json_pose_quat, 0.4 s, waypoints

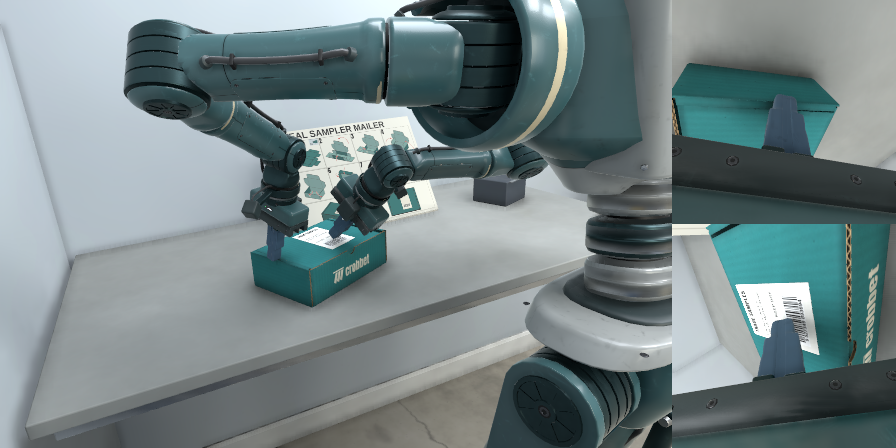R 474 149 98, 66 22 -72, -69 -22 -69, 0. L 470 292 91, 28 8 -96, 91 30 29, 0. Base. Camera -290 591 421, 82 -47 -33, -52 -85 -7
{"right": {"position": [0.474, 0.149, 0.098], "rotation": [0.303, -0.750, 0.546, -0.219], "gripper": 0.000}, "left": {"position": [0.470, 0.292, 0.091], "rotation": [0.091, 0.581, 0.801, 0.114], "gripper": 0.000}, "base": [0.000, 0.000, 0.000]}

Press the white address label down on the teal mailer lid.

{"right": {"position": [0.475, 0.150, 0.099], "rotation": [0.302, -0.751, 0.546, -0.218]}, "left": {"position": [0.470, 0.293, 0.083], "rotation": [0.089, 0.581, 0.801, 0.112]}}
